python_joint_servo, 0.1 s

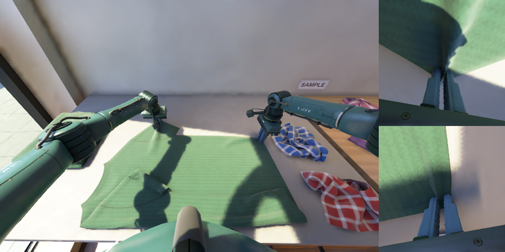R joints 83 39 -101 58 -87 73 -71, 580 -334 815, 0 0 -100, 100 0 0, 9. L joints 72 13 -78 40 58 -57 32, 712 163 817, 47 0 -88, 0 100 -1, 7. Torso joints 368. Base. Head 0 41. Camera 112 0 1304, 75 0 -66, 0 -100 0
right.servo_j([1.441, 0.677, -1.769, 1.006, -1.512, 1.279, -1.236])
right.gripper.move(0.009)
left.servo_j([1.250, 0.224, -1.353, 0.700, 1.013, -0.995, 0.559])
left.gripper.move(0.007)
torso.move(0.368)
base.move(0.000, 0.000, 0.000)
head.move(-0.001, 0.722)

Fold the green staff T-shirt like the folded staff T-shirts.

right.servo_j([1.435, 0.683, -1.771, 1.014, -1.514, 1.271, -1.234])
right.gripper.move(0.006)
left.servo_j([1.243, 0.224, -1.355, 0.699, 1.010, -0.987, 0.561])
left.gripper.move(0.004)
head.move(-0.001, 0.723)
